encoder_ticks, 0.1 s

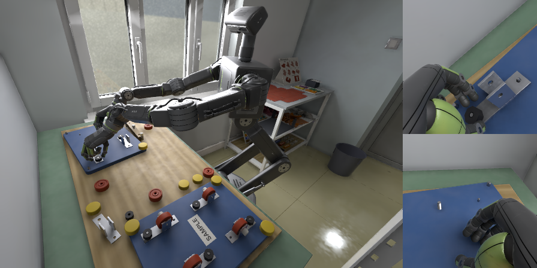R joints 64 2 -49 38 50 -44 33, 708 8 49, 2 49 -87, 100 -1 2, 27, tips 15 26 125, 21 67 125, 4 68 125, -12 67 121, -28 70 109. L joints 82 27 -99 66 44 -63 82, 675 223 50, 9 4 -99, -90 -43 -10, 29, tips 17 -25 124, 24 -69 125, 6 -68 125, -10 -40 66, -22 -39 60. Torso joints 342. Base. Camera 364 882 565, -16 -84 -52, -99 14 8
2775,2070,1489,2476,2619,1553,2427,27,15,26,125,21,67,125,4,68,125,-12,67,121,-28,70,109,2980,2360,923,2802,2553,1333,2979,29,17,-25,124,24,-69,125,6,-68,125,-10,-40,66,-22,-39,60,342,0,0,2048

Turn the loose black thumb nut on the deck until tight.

2771,2059,1497,2438,2646,1563,2391,26,15,26,125,21,67,125,4,67,125,-16,89,125,-28,70,109,2978,2353,942,2755,2626,1336,2905,29,15,-25,124,24,-68,125,6,-68,125,-10,-40,66,-21,-39,60,341,0,0,2048
